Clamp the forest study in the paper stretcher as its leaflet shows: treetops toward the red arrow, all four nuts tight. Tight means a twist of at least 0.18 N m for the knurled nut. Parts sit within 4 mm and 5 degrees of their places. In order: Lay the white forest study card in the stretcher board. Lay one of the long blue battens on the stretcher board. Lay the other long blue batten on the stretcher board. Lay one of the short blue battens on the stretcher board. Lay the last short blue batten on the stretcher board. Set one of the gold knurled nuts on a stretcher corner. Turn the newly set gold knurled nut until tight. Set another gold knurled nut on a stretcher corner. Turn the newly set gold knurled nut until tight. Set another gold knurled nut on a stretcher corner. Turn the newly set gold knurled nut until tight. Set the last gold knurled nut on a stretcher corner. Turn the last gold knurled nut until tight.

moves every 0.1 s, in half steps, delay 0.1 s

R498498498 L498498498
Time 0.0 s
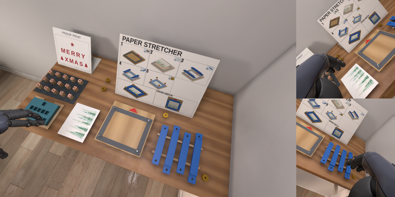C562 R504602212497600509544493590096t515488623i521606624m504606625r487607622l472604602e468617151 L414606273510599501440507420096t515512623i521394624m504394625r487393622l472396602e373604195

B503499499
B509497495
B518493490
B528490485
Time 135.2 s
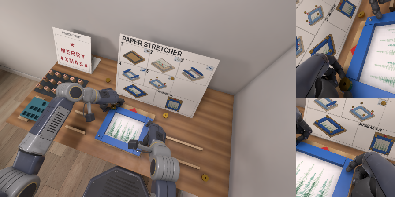C562 R501656287460590515536501593044t516507624i515589624m506543574r490540566l478539559e505613177 L464659320500600500410500457016t518474606i518432608m506455569r490458561l479460556e412616241

Lt498493499i501508498
Rt496494500i499503501 Li501507498
Lt498494498i502507497
Lt497494498i503507497
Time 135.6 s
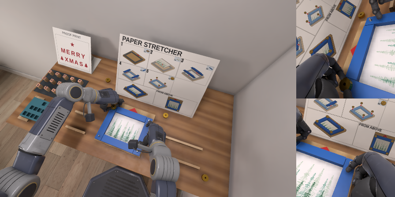C562 R501656287460590515536501593045t516506624i515589625m506543574r490540566l478539559e505613177 L464659320500600500410500457011t517471607i518436608m506455569r490458561l479460556e412616241

Lt495493498i504508497
Rt497496499i500503499 Lt495492498i505508497
Lt495491498i504509497
Rt496495499 Lt497491498i503509497
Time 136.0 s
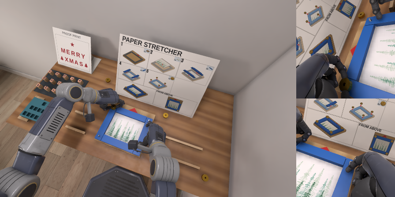C562 R501656287460590515536500593046t516505624i515589625m506543574r490540566l478539559e505613177 L464659320500600500410500457010t511470607i524436609m506455569r490458561l479460556e412616241

Ri499503499 Lt498491498i501509497
Lt497498500i502503500
Lt496501500i502499500
Lt496503500i502497500
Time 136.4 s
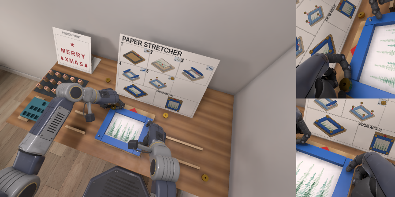C562 R501656287460590515536501593047t516504623i515589624m506543574r490540566l478539559e505613177 L464659320500600500410500457005t506467607i530439609m506455569r490458561l479460556e412616241

Rt495495500i499503500 Lt499504499i500496499
Lt506504500i495495500
Lt512504500i489495500
Lt514503500i488496500
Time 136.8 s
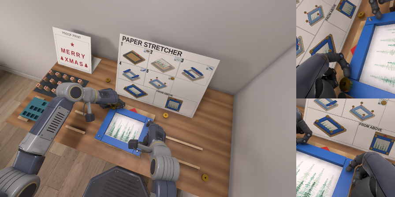C562 R501656287460590515536501593047t516504624i515589624m506543574r490540566l478539559e505613177 L464659320500600500410500457012t507472606i528434608m506455569r490458561l479460556e412616241

Lt510501500i492500500
Lt505497499i497504499
Rt496495500i499503501 Lt501494498i500508498
Lt500492498i501509498
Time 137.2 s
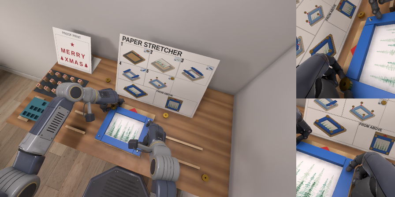C562 R501656287459590515536501593048t516504624i515590624m506543574r490540566l478539559e505613177 L464659320500600500410500457013t519472606i518434608m506455569r490458561l479460556e412616241

Lt498493499
Rt497497499 Lt498494499
Rt498498499 Lt497494498i503507497
Ri499503499 Lt496493498i504508497
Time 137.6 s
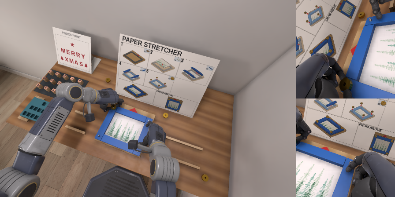C562 R501656287460590515536500593050t515502624i515589625m506543574r490540566l478539559e505613177 L464659320500600500410500457011t517471607i518435609m506455569r490458561l479460556e412616241

Rt498499500 Lt495492498i505508497
Lt495492498i504509497
Rt498500500 Lt496491498i503509497
Rt497500500 Lt498491498i502509497
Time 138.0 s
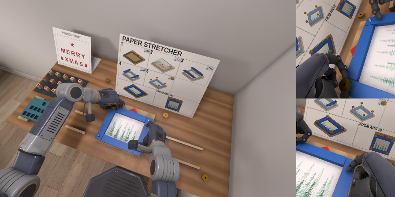C562 R501656287460590515536501593050t516502624i515590624m506543574r490540566l478539559e505613177 L464659320500600500410500457008t510469607i525437609m506455569r490458561l479460556e412616241

Ri499502500
Lt497500500i502500500
Rt498500500i499501500 Lt496503500i502497500
Rt498501500 Lt498504500
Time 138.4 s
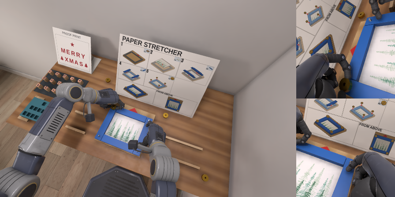C562 R501656287460590515536501593049t516502624i515590624m506543574r490540566l478539559e505613177 L464659320500600500410500457005t505467607i530439609m506455569r490458561l479460556e412616241

Lt503504500i498495500
Lt510504500i492494500
Lt513504500i487495500
Rt498502500i499500500 Lt512502499
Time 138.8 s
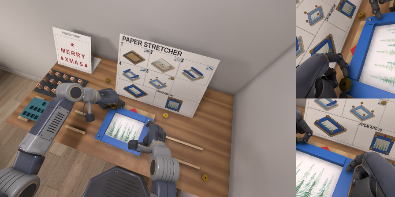C562 R501656287460590515536501593049t516503624i515590624m506543574r490540566l478539559e505613177 L464659320500600500410500457014t510472607i525433609m506455569r490458561l479460556e412616241

Lt507499499i495503499
Lt502495499i499507499
Lt500492499i501510498
Rt498503500 Lt498493499
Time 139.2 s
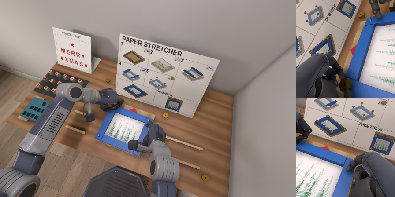C562 R501656287460590515536501593049t516503624i515590624m506543574r490540566l478539559e505613177 L464659320500600500410500457012t519472606i518435608m506455569r490458561l479460556e412616241

Ri498499500
Lt497494498i502507497
Lt496493498i503507497
Lt495493498i504508497
Ri499498500 Lt495492498i504508497
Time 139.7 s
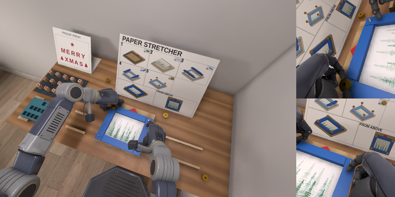C562 R501656287460590515536501593049t516503624i515591624m506543574r490540566l478539559e505613177 L464659320500600500410500457011t515471607i520435609m506455569r490458561l479460556e412616241

Rt498504501 Lt496491498i504509497
Ri499497501 Lt497491498i503509497
Lt498491498i501509497
Lt496498500i502502500
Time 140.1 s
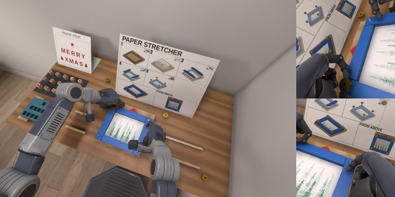C562 R501656287460590515536501593049t516503624i515590624m506543574r490540566l478539559e505613177 L464659320500600500410500457007t508468607i528438609m506455569r490458561l479460556e412616241

Ri499497500 Lt496502500i503499500
Lt496503499i502497499
Rt499505500 Lt501504499i500496499
Ri499497500 Lt507504500i493495500
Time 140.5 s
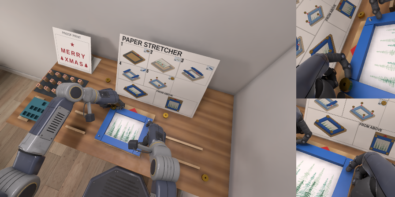C562 R501656287460590515536501593049t516503624i515590624m506543574r490540566l478539559e505613177 L464659320500600500410500457009t503469606i531437608m506455569r490458561l479460556e412616241

Lt513504500i488495500
Lt514503500i488497500
Rt499506499 Lt509500500i493500500
Ri499496500 Lt504497499i498505499
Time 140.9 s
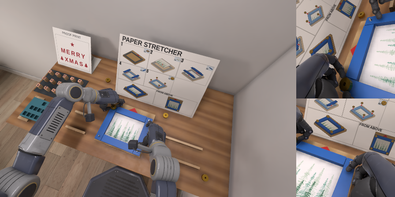C562 R501656287460590515536501593049t516503624i515590624m506543574r490540566l478539559e505613177 L464659320500600500410500457016t517474606i518432608m506455569r490458561l479460556e412616241

Lt501493498i501509498
Rt498504500 Lt498493498i501509498
Rt498503500
Lt497494499i501507498
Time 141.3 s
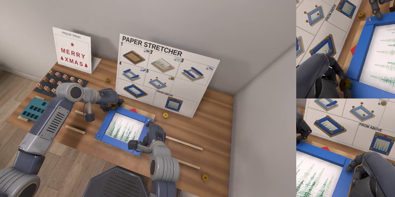C562 R501656287460590515536500593046t517506623i515590624m506543574r490540566l478539559e505613177 L464659320500600500410500457011t518472606i518436608m506455569r490458561l479460556e412616241

Rt498502500 Lt497493498i503507497
Lt496493498i504507497
Rt497501501 Lt495492498i505508497
Lt495491498i504509497
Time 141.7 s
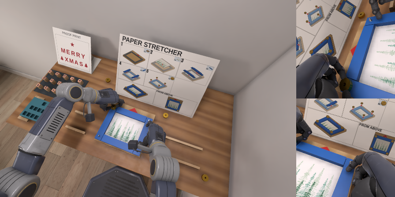C562 R501656287460590515536500593046t517506623i515590624m506543574r490540566l478539559e505613177 L464659320500600500410500457011t514471607i521436609m506455569r490458561l479460556e412616241

Ri499496501 Lt496491498i503509497
Rt497502500 Lt498491498
Lt497498500i503503500
Lt496501500i503500500
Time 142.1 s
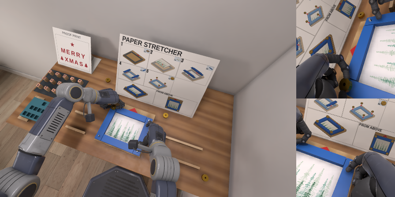C562 R501656287460590515536500593045t516506624i515589624m506543574r490540566l478539559e505613177 L464659320500600500410500457006t507467607i527439608m506455569r490458561l479460556e412616241

Rt497501500 Lt496503500i504498500
Lt498503499i501497499
Lt504504500i496495500
Rt498502500i499497500 Lt511504500i490494500
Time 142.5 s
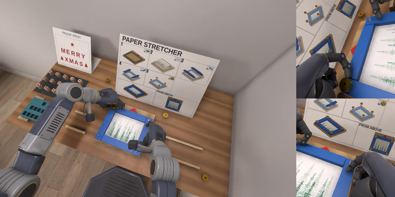C562 R501656287460590515536500593046t516506624i515589625m506543574r490540566l478539559e505613177 L464659320500600500410500457010t503470606i531436608m506455569r490458561l479460556e412616241

Lt514504500i487496500
Lt511501500i491499500
Lt506498499i496504499
Ri499497500 Lt502494499i500508499
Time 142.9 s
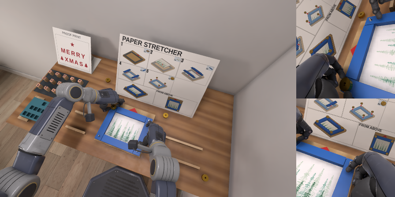C562 R501656287460590515536500593046t516506624i515589624m506543574r490540566l478539559e505613177 L464659320500600500410500457015t518474607i518432608m506455569r490458561l479460556e412616241

Lt500492498i501509498
Lt498493499
Lt498494498
Lt497494498i502507497
Ri500497499 Lt496493498i503507497
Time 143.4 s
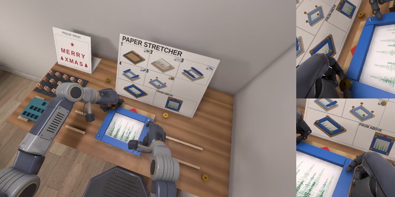C562 R501656287460590515536500593046t516506624i515589624m506543574r490540566l478539559e505613177 L464659320500600500410500457011t517471607i518435609m506455569r490458561l479460556e412616241

Lt495493498i505508497
Lt495492498i505508497
Lt496491498i504509497
Ri499497501 Lt497491498i502509497
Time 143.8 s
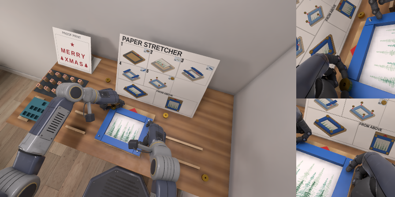C562 R501656287459590514536501593045t517506624i515589623m506543574r490540566l478539559e505613177 L464659320500600500410500457009t511470607i525437609m506455569r490458561l479460556e412616241

Rt498502499 Lt498491498
Lt496499500i502502500
Rt497502500i499498501 Lt496502500i503498500
Lt497504500
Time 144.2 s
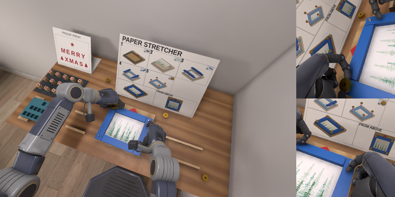C562 R501656287460590515536500593045t517506623i515589624m506543574r490540566l478539559e505613177 L464659320500600500410500457006t505467607i529439609m506455569r490458561l479460556e412616241

Lt502504499i499496499
Rt497502500 Lt509504500i493494500
Lt514504500i488495500
Ri499499500 Lt513503500i489497500
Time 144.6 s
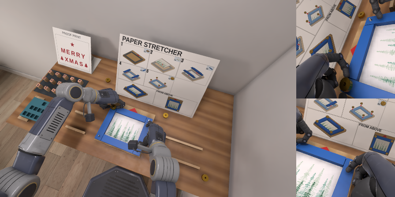C562 R501656287460590516536500593045t516506623i515588624m506543574r490540566l478539559e505613177 L464659320500600500410500457013t509472607i526433608m506455569r490458561l479460556e412616241

Lt507500499i493502499
Lt503495499i498506499
Rt497502500 Lt500492498i500509498
Ri499499500 Lt498493498i501508498
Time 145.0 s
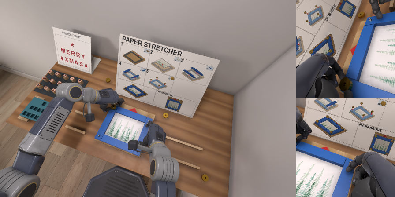C562 R501656287460590515536500593045t516507623i515589624m506543574r490540566l478539559e505613177 L464659320500600500410500457013t519472606i517435608m506455569r490458561l479460556e412616241

Lt498494499
Rt497503500i499500500 Lt497494499i502507498
Lt496493498i503507497
Lt496493498i505508498
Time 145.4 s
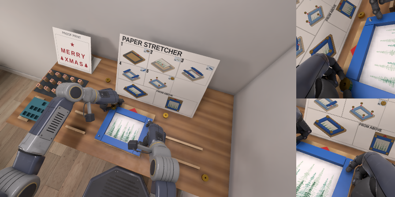C562 R501656287460590515536500593044t516507623i515589624m506543574r490540566l478539559e505613177 L464659320500600500410500457011t516471607i518435608m506455569r490458561l479460556e412616241

Lt496492497i505508497
Lt496491498i504509497
Lt497491498i502509497
Rt497503501 Lt498491498i501509497
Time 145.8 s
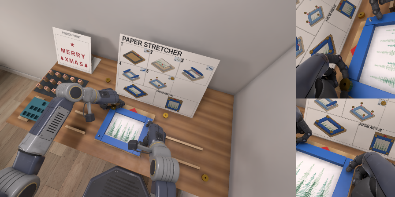C562 R501656287460590515536500593044t516507623i515589624m506543574r490540566l478539559e505613177 L464659320500600500410500457008t509469607i526437609m506455569r490458561l479460556e412616241

Lt497498500i502503500
Lt496501500i502499500
Lt496503500i502497500
Lt499503499i500496499
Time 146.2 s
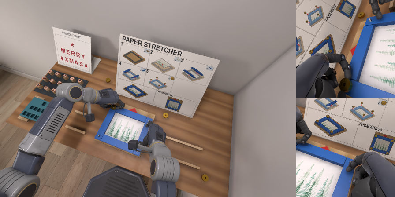C562 R501656287460590515536501593044t516507624i515589624m506543574r490540566l478539559e505613177 L464659320500600500410500457007t504468607i530438609m506455569r490458561l479460556e412616241

Rt497502500i500499501 Lt506504499i495495499
Lt512504500i489495500
Rt497501500 Lt514504500i488496500
Lt510501500i492500500
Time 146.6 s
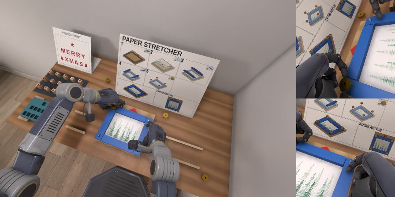C562 R501656287460590515536501593044t517507624i515589624m506543574r490540566l478539559e505613177 L464659320500600500410500457014t512473606i523432608m506455569r490458561l479460556e412616241

Lt505497499i497504499
Rt497500499i499500500 Lt501494499i500508499
Lt500492499i501509498
Ri499501500 Lt498494499
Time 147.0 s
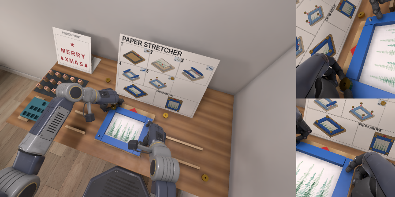C562 R501656287460590515536500593044t517507624i515588625m506543574r490540566l478539559e505613177 L464659320500600500410500457012t519471606i517435608m506455569r490458561l479460556e412616241

Li502507498
Lt497494498i503507497
Lt496493498i504508497
Lt495492498i504508497
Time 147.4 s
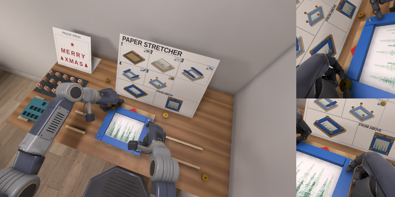C562 R501656287460590516536500593044t516507623i515589624m506543574r490540566l478539559e505613177 L464659320500600500410500457011t516471607i519435609m506455569r490458561l479460556e412616241

Rt497501500i499501499 Lt495492498i504509497
Lt496491498i503509497
Lt497491498i502510497
Rt497501501 Lt499491498
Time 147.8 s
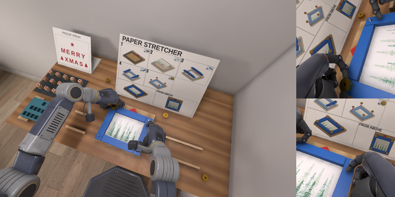C562 R501656287460590515536500593044t516507623i515589624m506543574r490540566l478539559e505613177 L464659320500600500410500457008t508469607i527437609m506455569r490458561l479460556e412616241

Lt500495499i500506498
Rt497502501 Lt498500499i501500499
Lt497503500i502497500
Rt497501500i499500501 Lt498504500i501496500
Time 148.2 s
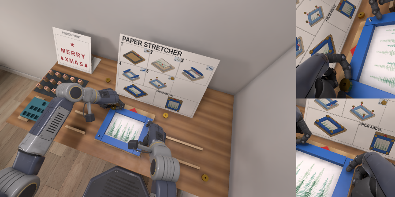C562 R501656287459590514536501593044t517507624i515590623m506543574r490540566l478539559e505613177 L464659320500600500410500457006t505467606i530439608m506455569r490458561l479460556e412616241

Lt504504500i497495500
Rt497500500 Lt509504500i491495500
Lt512504500i488496500
Ri500501500 Lt499500500i501500500
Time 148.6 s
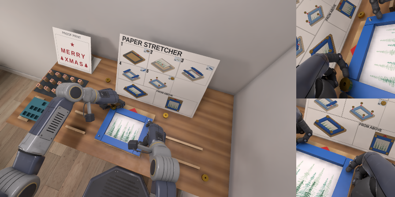C562 R501656287460590515536500593044t516507624i515589624m506543574r490540566l478539559e505613177 L464659320500600500410500457014t510472606i525433609m506455569r490458561l479460556e412616241

Rt497500500 Lt501501500i500499500m500501503r500501501l500500501
Lt504502500i497498499m500501504r500502504l500502503
Rt497499499 Li493498499m500501504
Ri499501500 Lt505495500i495505499m500501503r500500503l500501503
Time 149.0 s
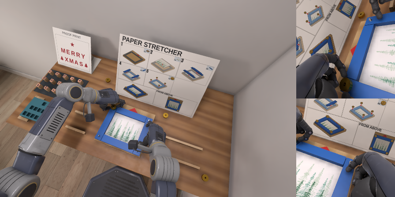C562 R501656287460590515536501593044t517507624i515589624m506543574r490540566l478539559e505613177 L464659320500600500410500457016t514474606i521431608m506456572r490460564l479461558e412616241

Lt502495500i498505500
Li500505500
Lt500502500i500501500
Rt496499500i499502500 Lt500499499i500503499m500500499r500500499l500500499
Lt500497498i500504498m500500497r500500497l501500497
Rt496499501
Lt501495498i501505498m500500497r500500497l501499497
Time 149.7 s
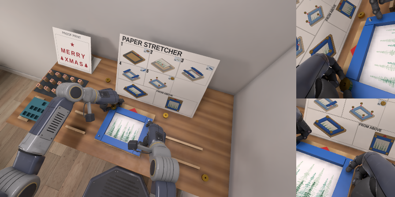C562 R501656287460590516536500593045t516506623i515589624m506543574r490540566l478539559e505613177 L464659320500600500410500457011t517472606i517435608m506457572r490460564l479461558e412616241

Lm500500497r500500497l501499497
Lm500500497
Lt500496499m500500497r500500497l500500498
Lm500500497l500500498
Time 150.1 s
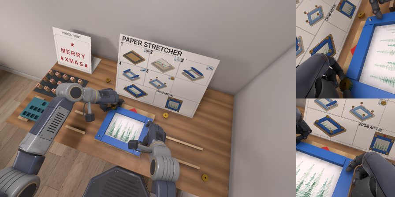C562 R501656287460590515536501593044t516507624i515589624m506543574r490540566l478539559e505613177 L464659320500600500410500457010t518471606i518435608m506456569r491460561l480460555e412616241

Rt496498500 Lm500500497r499500497l500500498
hold
Rt496497499i499503500 Lm500500497r500499498l500499498
Rt497497499
hold
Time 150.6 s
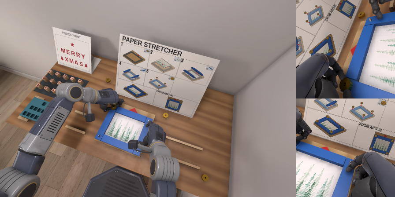C562 R501656287460590515536501593044t516507624i515589624m506543574r490540566l478539559e505613177 L464659320500600500410500457010t517471606i518435608m506456565r490460558l479460552e412616241

Rt496497500 Li501505498m500499499r499499499l500499499
Ri500503500
Rt496496500
Lr500498499
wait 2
Rt496496500i499503500 Lt500497499i500502499m500500501r500501501l500500501
Ri499503500 Lt500502500i500496500m500500502r500502502l500501502
Lt500503500i500495500m500500503r500501503
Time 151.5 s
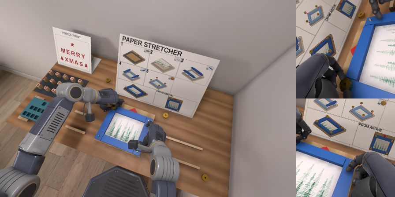C562 R501656287460590515536501593045t516506623i515589624m506543574r490540566l478539559e505613177 L464659320500600500410500457011t517471606i518435608m506455563r490457556l478458551e412616241

Rt496495500 Lt501503500m500500503r500501503l501501502
Li499498500l501500502
Lt502500500m500500502
Li499501500r500500501
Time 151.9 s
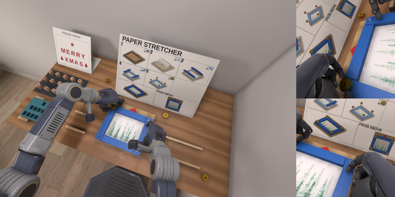C562 R501656287460590515536501593046t516506624i515590624m506543574r490540566l478539559e505613177 L464659320500600500410500457016t518474606i517430608m506456567r490459559l479459554e412616241

Lt501497500i500503500m500500502r500500501l500500501
Lt500494499i501507499
Ri499502500 Lt500492498i502509498r500500501
Rt497494499 Lt498493498i501508498
Lr500500501
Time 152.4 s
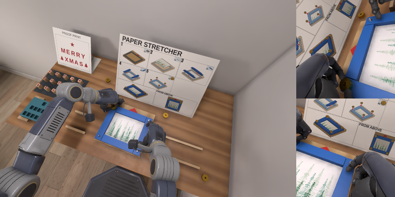C562 R501656287460590515536501593046t516506624i515590624m506543574r490540566l478539559e505613177 L464659320500600500410500457011t519471606i518435607m506456569r490459561l478459555e412616241

Ri499501499 Lt497494498i502506498m500500501l501500501
Rt496497500 Lt496493498i504507498
Rt495497500 Lt495493498i505507498
Lt495492497i505508497
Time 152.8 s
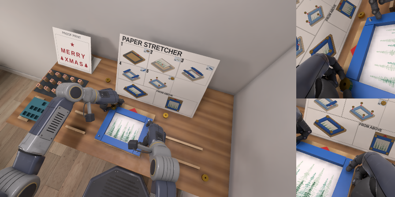C562 R501656287460590515536501593049t516503623i515591623m506543574r490540566l478539559e505613177 L464659320500600500410500457010t516471607i519435608m506456570r490459562l479459555e412616241

Rt497497500i499500501 Lt495491497
Ri499499501 Lt496490498i502509497
hold
Lt497498500i503502500
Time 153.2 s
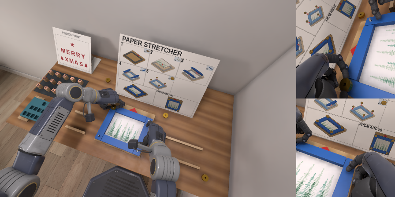C562 R501656287460590515536501593049t516503624i515590624m506543574r490540566l478539559e505613177 L464659320500600500410500457008t508469607i527437608m506456570r490459562l479459556e412616241

Lt496501500i503499500
Lt496503500i503497500
Rt497498500i498499500 Lt500503499i499496499
Lt507504499i493494499
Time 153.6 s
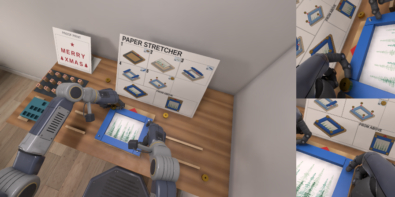C562 R501656287460590515536501593049t516503624i515590624m506543574r490540566l478539559e505613177 L464659320500600500410500457007t503468607i531437608m506456570r490459562l479459556e412616241

Lt513504500i488495500
Ri499499500 Lt514504500i488496500
Rt497499500i499498500 Lt509501500i493501500
Lt504496499i498505499
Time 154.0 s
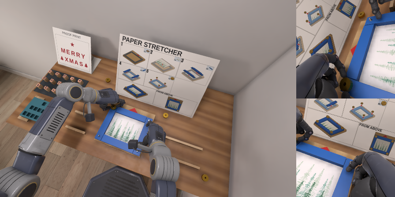C562 R501656288460590515536501593049t516503624i515590624m506543574r490540566l478539559e505613177 L464659320500600500410500457015t515473606i520431608m506456570r490459562l479459556e412616241

Lt501493499i501509499
Lt499492498i501509498
hold
Lt497493498i501506498r500500501
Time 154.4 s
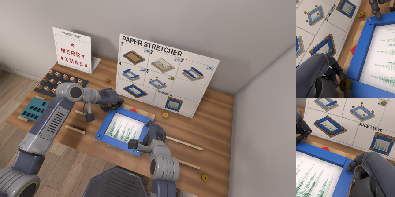C562 R501656288460590515536501593049t516503624i515590624m506543574r490540566l478539559e505613177 L464659320500600500410500457011t519471606i518435608m506456570r490459562l479459556e412616241

Rt497500499 Lt496493498i503506498
Lt495493498i504507498
Lt495492498i505507498
Rt498500500i500497500 Lt496491497i505508497
